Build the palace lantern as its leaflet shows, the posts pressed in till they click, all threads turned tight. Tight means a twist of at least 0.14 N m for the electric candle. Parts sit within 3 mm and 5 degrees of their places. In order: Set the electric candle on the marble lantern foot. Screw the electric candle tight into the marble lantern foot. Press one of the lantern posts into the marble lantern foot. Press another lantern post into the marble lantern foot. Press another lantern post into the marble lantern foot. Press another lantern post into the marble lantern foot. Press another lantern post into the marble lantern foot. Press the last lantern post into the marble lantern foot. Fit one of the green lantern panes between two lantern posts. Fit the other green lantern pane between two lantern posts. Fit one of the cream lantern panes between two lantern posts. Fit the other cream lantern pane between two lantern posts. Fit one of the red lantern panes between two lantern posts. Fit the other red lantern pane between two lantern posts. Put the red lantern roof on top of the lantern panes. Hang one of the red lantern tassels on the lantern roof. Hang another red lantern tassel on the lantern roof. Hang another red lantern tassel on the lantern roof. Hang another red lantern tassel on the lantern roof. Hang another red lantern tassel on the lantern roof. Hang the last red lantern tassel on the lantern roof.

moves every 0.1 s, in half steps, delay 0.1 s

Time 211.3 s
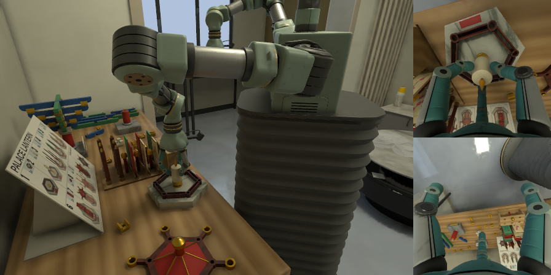C524 R508548553500600500478500402142t500418647i571541647m429541647e574465565 L470611425500600500576500435034t500525646i522487646m478487646e467512368

L504498498500366500500t500502500m499500500
L502498498500358500500
L504498498500356500500
L502498498500354500500t500499500
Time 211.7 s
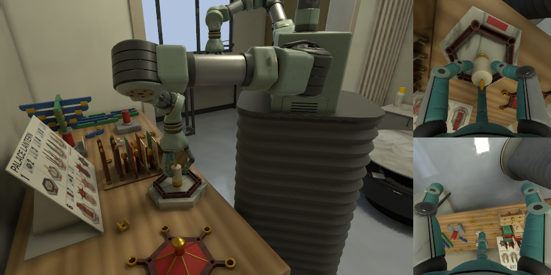C524 R508547553500600500478500402142t500418647i571541647m429541647e574465565 L470612425500600500600500500039t500527646i524486646m477486646e467517365

L502498498500354500500
L502498498500354500500t500501500i501499500m499499500
L502498498500354500500t500502500m498499500
L502498498500356502500t500503500i502499500m497498500
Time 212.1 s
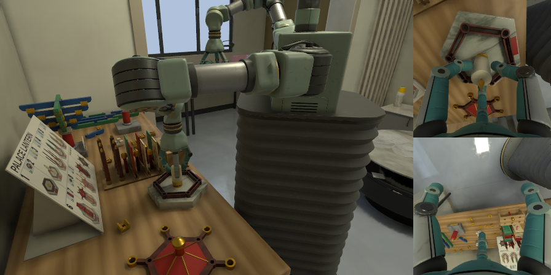C524 R508547553500600500478500402142t500418647i571541647m429541647e574465565 L470612425501600500570500571039t500527646i525485646m477486646e468524361

L502498498500356502500t500502501
L502498498500356500500t500502501
L502498500500354500500m499500501
L502498500500354500500
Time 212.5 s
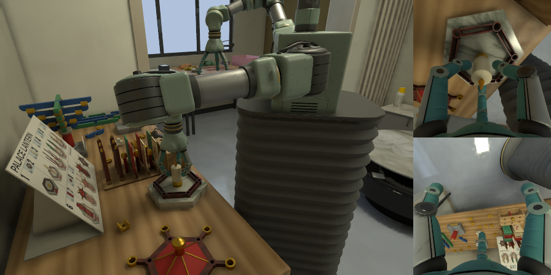C524 R508547553500600500478500402142t500418647i571541647m429541647e574465565 L470611425500600500499500600044t500530647i526485646m474485646e469531358

L502498500500354500500
L502498498500354500500
L502498498500356500500
L502498498500356500500
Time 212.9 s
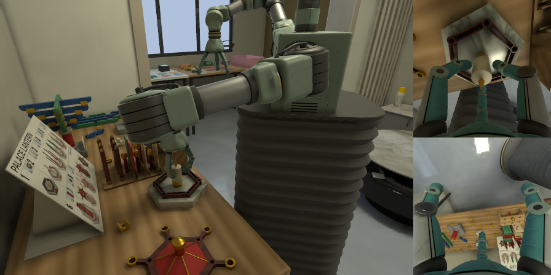C524 R508547553500600500478500402142t500418647i571541647m429541647e574465565 L470611425501600500428501569045t500530647i526485646m473485647e470538357

L502498500500356500500
L502498500500354500500
L502498500500354500500
L502498498500354500500
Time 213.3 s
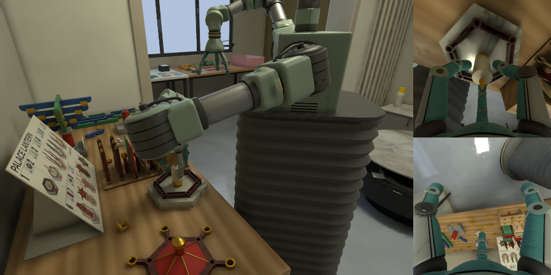C524 R508547553500600500478500402142t500418647i571541647m429541647e574465565 L470611425501600500400501498045t500530647i526485646m473485647e472545356

L502498498500356500500
L502498498500362500500
L502498498500398500500
hold
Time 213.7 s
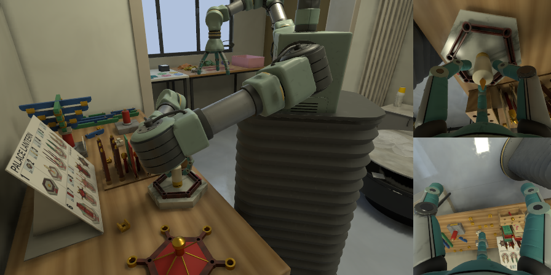C524 R508547553500600500478500402142t500418647i571541647m429541647e574465565 L470611425500600500430500429045t500530647i526485646m473485647e475552355

hold
L502498500
hold
hold
Lt500495500i497502501m505503500
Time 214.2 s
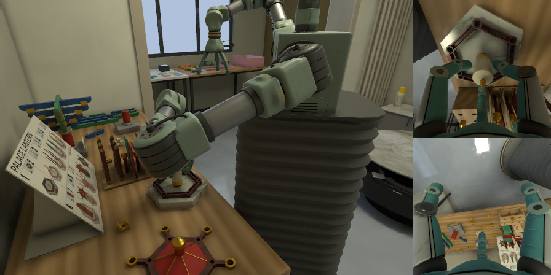C524 R508547553500600500478500402142t500418647i571541647m429541647e574465565 L470611425500600500443500418045t500530647i526485646m473485647e476555355

L502498498500502500500
L502498498500504500500t500495500i496502500m505503500
Lt500495500i495503500m505503500
L502498498500504500500t500500499i495503500m505503500
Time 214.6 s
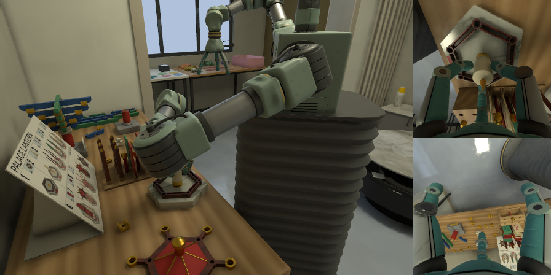C524 R508547553500600500478500402142t500418647i571541647m429541647e574465565 L470612425500600500442500419036t500526647i523486647m478488647e476555355

L502498500500504500500t500501500i495503500m501500500
Li498502500m501500499
L502498500500506500500t500486495i486508493m516509492
L500498498500522502500t500476489i475514484m528516483
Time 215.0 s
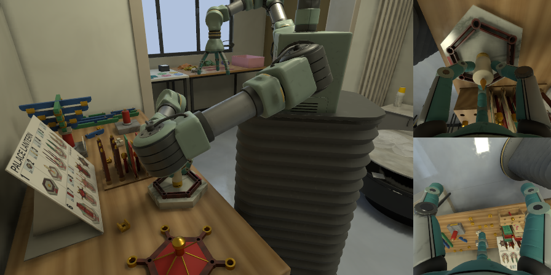C524 R508547553500600500478500402142t500418647i571541647m429541647e574465565 L470611425500600500440500420033t500527647i520489647m479488647e476554355

L500498498500542502500t500475488i473515482m529517481
L502496498500578502500i474516483m528516482
L502496498500606500500t500477489
L502496500500628500500
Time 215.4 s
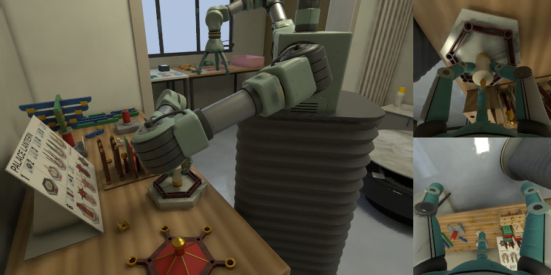C524 R508547553500600500478500402142t500418647i571541647m429541647e574465565 L470612425500600500422500437029t500524646i518489646m481489646e475553355

L500496500500638500500m527517482
L500496500500642500500
L500496500500642500500t500475488i472517481m528518481
L500496500500642500500t500473486i469519478m532520477
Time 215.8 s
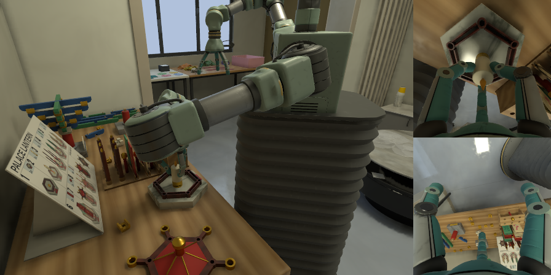C524 R508547553500600500478500402142t500418647i571541647m429541647e574465565 L470612425500600500400500506029t500524646i519489646m481489646e473546355

L500496500500642500500t500470483i466521474m535522473
L502496502500642500500t500469482i465522472m536523471
L502496502500642500500
L502496502502642500500
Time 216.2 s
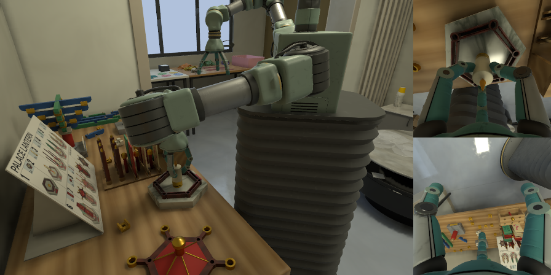C524 R508547553500600500478500402142t500418647i571541647m429541647e574465565 L470612425500600499433501574028t500523646i518489646m481489646e471539356

L502494502502642500500
L502494502502642500500
L504494501500642502500
L504494501500644500500
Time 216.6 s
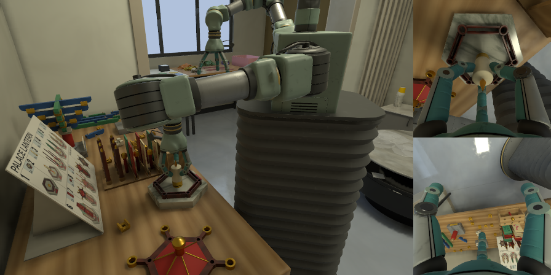C524 R507547553500600500478500402142t500418647i571541647m429541647e574465565 L470612425500600500503500600028t500523646i518488646m481489646e469532358

L504494501500644500500
L504494501500644500500
L504494501502642500500
L506494501502642500500
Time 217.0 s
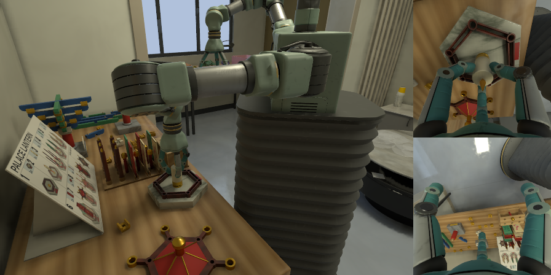C524 R507547553500600500478500402142t500418647i571541647m429541647e574465565 L469612425500600499572501569028t500523646i518488646m481489646e468525361

L506494501500642500500
L506494499500642500500e495454525
L506494499500642500500
L506494499500642498500
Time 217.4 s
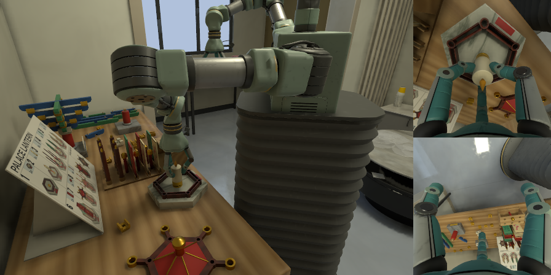C524 R507547553500600500478500402142t500418647i571541647m429541647e574465565 L469612425499600500600501500028t500523646i518488646m481489646e467519364

L506494499500642498500
L506494499500642498500
L506494497500636500500
L506494497500600500500
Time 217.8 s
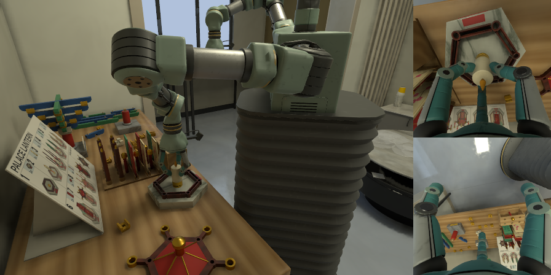C524 R508548553500600500478500402142t500418647i571541647m429541647e574465565 L470612425500600500571500430028t500523646i518488646m481489646e467513367

L504494498500558500500
hold
L504494498t500470483i466523471m535524471
hold
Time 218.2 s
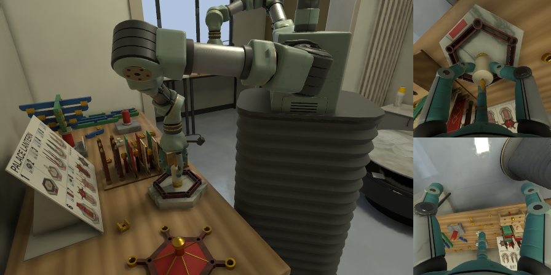C524 R508548553500600500478500402142t500418647i571541647m429541647e574465565 L470612425500600500544500410028t500523646i518488646m481489646e467510370

hold
L504494498500498500500t500484493i481513489m520514489
L504496498500492500500t500499500i500500501m501500500
L504496498500472500500t500501500i501499500m499499500
L504498498500448500500t500502500i502499500m498499500
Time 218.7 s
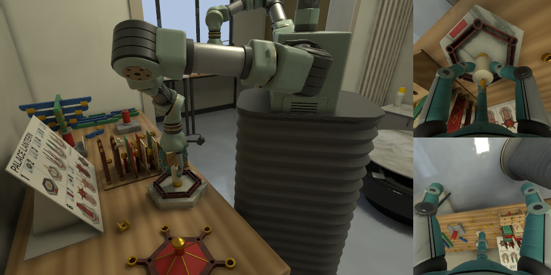C524 R508548553500600500478500402142t500418647i571541647m429541647e574465565 L470612425500600500545500411031t500525647i519488647m480488647e467509370

L504498498500412500500t500503499i502499499m498499499
L504498498500382500500t500505499i506497499m495498499
L502498498500360500500t500504500m494498499
L502498498500352500500i504498500m496499500
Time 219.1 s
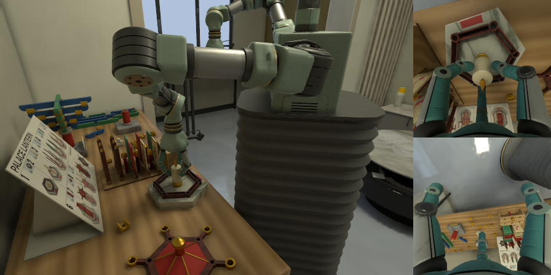C524 R508548553500600500478500402142t500418647i571541647m429541647e574465565 L470612425500600500580500441040t500529646i523486646m476486646e467512368

L500498498500350500500i502499501
L502498498500350500500
L502498498500348500500
L502498498500348500500
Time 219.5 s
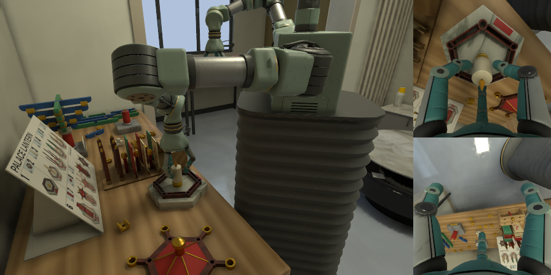C524 R508548553500600500478500402142t500418647i571541647m429541647e574465565 L470612425500600500598500518045t500531646i526484647m473485647e467519364

L502498498500348500500
L502500498500348500500
L502498498500348502500
L502498498500348502500
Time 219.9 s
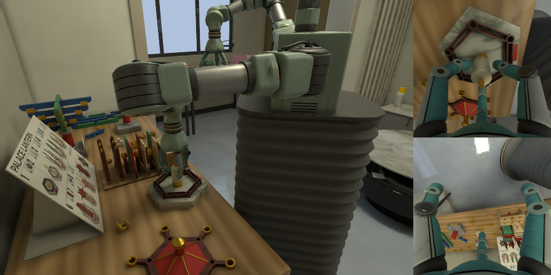C524 R508547553500600500478500402142t500418647i571541647m429541647e574465565 L470612425501600500554500584045t500531646i526484647m473485647e468526361

L502498498500350502500
L502498500500350500500
L502498500500350500500
L502498498500348500500
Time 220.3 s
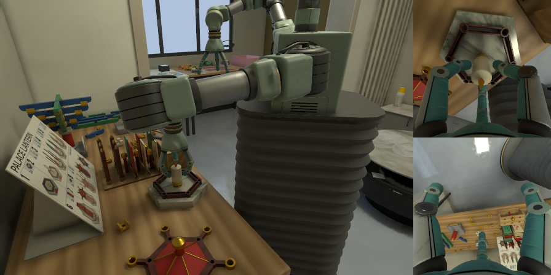C524 R508547553500600500478500402142t500418647i571541647m429541647e574465565 L470612425500600500475500597045t500531646i526484647m473485647e469533358

L502498498500348500500
L502498498500348502500
L502498500500348502500
L502498500500350502500
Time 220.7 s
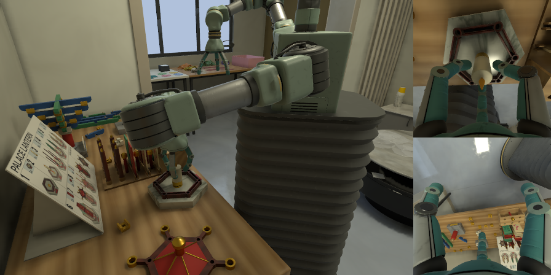C524 R508547553500600500478500402142t500418647i571541647m429541647e574465565 L470612425500600500412500547045t500531646i526484647m473485647e471541356

L502498500500350500500
L502498498500350500500
L502498498500348500500
L502498498500356500500
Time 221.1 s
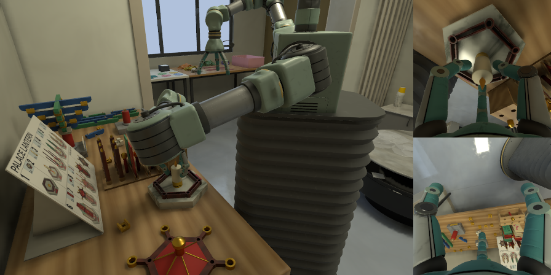C524 R508547553500600500478500402142t500418647i571541647m429541647e574465565 L470612425500600500405500468045t500531646i526484647m473485647e473548356

L502498498500394500500
hold
L502498500500476500500
hold
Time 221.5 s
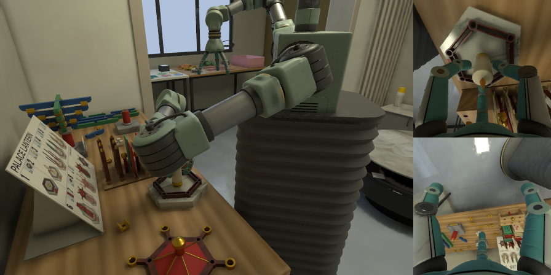C524 R508547553500600500478500402142t500418647i571541647m429541647e574465565 L470612425500600500436500423045t500531646i526484647m473485647e475554356

hold
hold
Lt500496501i495503500m504502500
L502498498500502502500
L502498498500504502500t500496500i495503500m504502500
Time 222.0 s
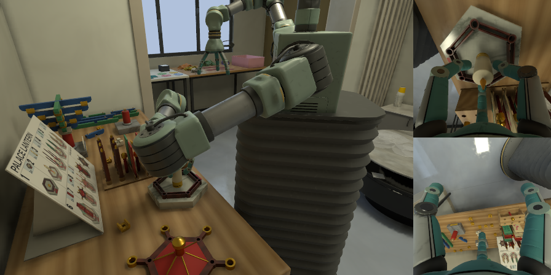C524 R508548553500600500478500402142t500418647i571541647m429541647e574465565 L470612425500600499438500422044t500530646i525485647m474485647e475555356

Lt500494500i495504500m504502500
L502498498502504500500t500494500i495503500m504502500
L502498498502504500500t500499500i495503500m504502500
L502498500500504500500i499501499m502501500
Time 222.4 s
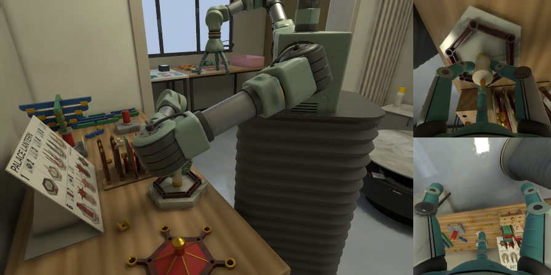C524 R508547553500600500478500402142t500418647i571541647m429541647e574465565 L470612425500600500437499423033t500525648i520488647m478488647e475554356

L502498500500508500500t500486494i484510491m515508493
L500498500500522500500t500473487i471518480m528516482
L500498498500542500500t500465480i463523469m536521471
L502496500500576500500t500467481i464523471m535520473
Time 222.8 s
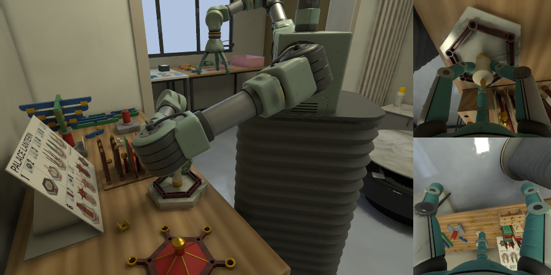C524 R508547553500600500478500402142t500418647i571541647m429541647e574465565 L470612425500600500433500426030t500524647i518488647m480489646e475554355

L502496500500606500500t500473486i469520478m530517480
L502496500500628500500t500476488i473518482m526515484
L502496500500638500500t500475487i472519480m527516482
L502496500500642500500t500472485i469521477m530518479
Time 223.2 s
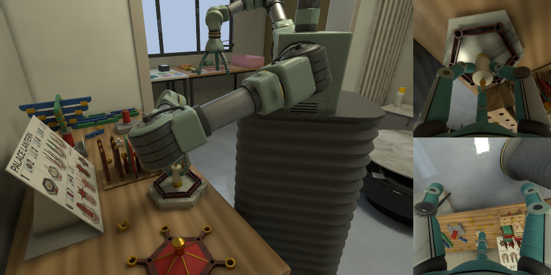C524 R508547553500600500478500402142t500418647i571541647m429541647e574465565 L470612425500600500406500465029t500523646i518488646m481489646e474549355

L502496500500642500500t500469483i466523473m533520475
L502496502500642500500t500468481i464524471m535521473
L502496502500642500500
L502496502500642500500
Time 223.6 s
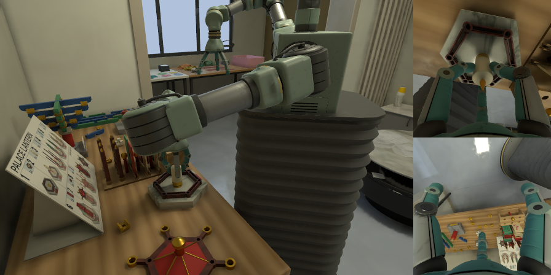C524 R508547553500600500478500402142t500418647i571541647m429541647e574465565 L470612425500600499408500540028t500523646i518488646m481489646e472542356

L502496502500642500500
L502496502500642500500
L504496501500644500500
L504494501500644498500e490452513
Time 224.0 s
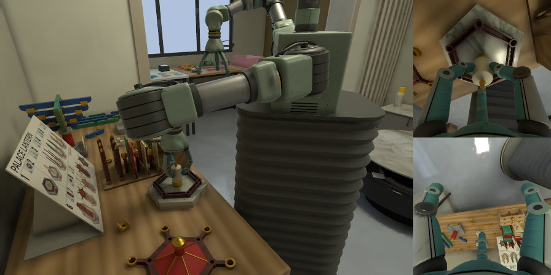C524 R508547553500600500478500402142t500418647i571541647m429541647e574465565 L470612425500600499462500592028t500523646i518488646m481488646e470535358

L504494501500642498500
L504496501500642498500
L504496500502642500500
L504494500502642500500t500469482i465525470
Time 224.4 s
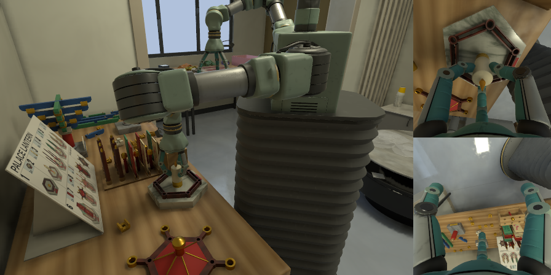C524 R507547553500600500478500402142t500418647i571541647m429541647e574465565 L470612425500600499537501593028t500523646i518488646m481488646e468528360

L504494500500642500500
L504494500500642500500
L504494500500642500500
L504494500500642500500
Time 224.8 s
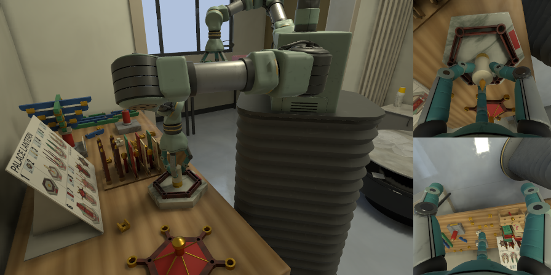C524 R508547553500600500478500402142t500418647i571541647m429541647e574465565 L470612425500600500591500540028t500523646i518488646m481488646e467522362

L504494500500642500500
L504494500500642500500
L504494500500642500500
L504494498500642500500
